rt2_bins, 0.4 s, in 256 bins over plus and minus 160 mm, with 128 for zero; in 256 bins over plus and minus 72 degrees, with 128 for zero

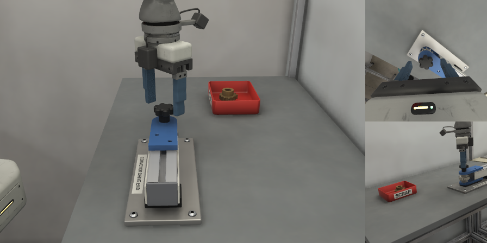R 460 252 120, 1 0 -100, 80 -60 1, 75. Camera 627 -390 397, -18 88 -43, 98 20 -1

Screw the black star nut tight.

0 128 128 185 128 128 128 26
